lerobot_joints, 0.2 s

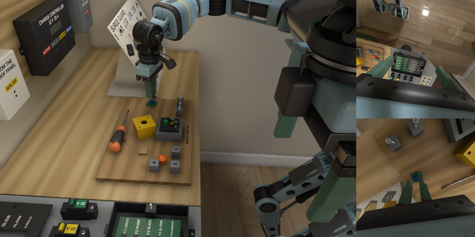R joints 122 41 -102 90 -87 80 -111, 557 -235 62, -1 0 -100, 34 94 0, 19. L joints 32 121 28 121 133 -97 41, 327 351 351, 0 0 -100, 0 100 0, 110. Torso joints 386. Base. Camera 468 561 578, -1 -79 -62, -100 -1 2
{"right_j1.pos": 121.6, "right_j2.pos": 40.6, "right_j3.pos": -102.4, "right_j4.pos": 90.4, "right_j5.pos": -87.0, "right_j6.pos": 80.0, "right_j7.pos": -111.1, "right_grip.pos": 18, "left_j1.pos": 31.9, "left_j2.pos": 120.9, "left_j3.pos": 27.8, "left_j4.pos": 120.8, "left_j5.pos": 132.6, "left_j6.pos": -97.2, "left_j7.pos": 40.6, "left_grip.pos": 100, "t1.pos": 385.6, "forward.pos": 0.0, "left.pos": 0.0, "turn_left.pos": 0.0}

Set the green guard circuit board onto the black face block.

{"right_j1.pos": 121.3, "right_j2.pos": 40.5, "right_j3.pos": -102.5, "right_j4.pos": 90.4, "right_j5.pos": -87.5, "right_j6.pos": 79.7, "right_j7.pos": -110.6, "right_grip.pos": 18, "left_j1.pos": 31.9, "left_j2.pos": 120.9, "left_j3.pos": 27.8, "left_j4.pos": 120.8, "left_j5.pos": 132.6, "left_j6.pos": -97.2, "left_j7.pos": 40.6, "left_grip.pos": 100, "t1.pos": 385.5, "forward.pos": 0.0, "left.pos": -0.2, "turn_left.pos": 0.0}
